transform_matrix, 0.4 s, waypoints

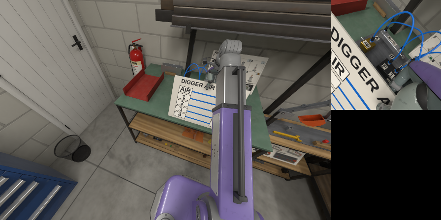R 601 147 1074, -34 -4 -94, 91 24 -34, 0, tips 15 39 121, 19 53 120, 4 49 123, -12 46 118, -27 49 106. Base. Head 20 50. Camera 28 198 1487, 60 22 -77, 34 -94 0
matrix: -0.244 0.910 -0.336 0.601 0.969 0.243 -0.044 0.147 0.042 -0.336 -0.941 1.074; gripper: 0.000; thumb: 0.015 0.039 0.121; index: 0.019 0.053 0.120; middle: 0.004 0.049 0.123; ring: -0.012 0.046 0.118; little: -0.027 0.049 0.106
base: 0.000 0.000 0.000
head: 0.350 0.874

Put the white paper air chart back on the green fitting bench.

matrix: -0.250 0.908 -0.335 0.624 0.967 0.248 -0.047 0.147 0.040 -0.336 -0.941 1.065; thumb: 0.015 0.070 0.103; index: 0.020 0.035 0.112; middle: 0.006 0.034 0.114; ring: -0.012 0.044 0.118; little: -0.027 0.048 0.106
head: 0.344 0.870
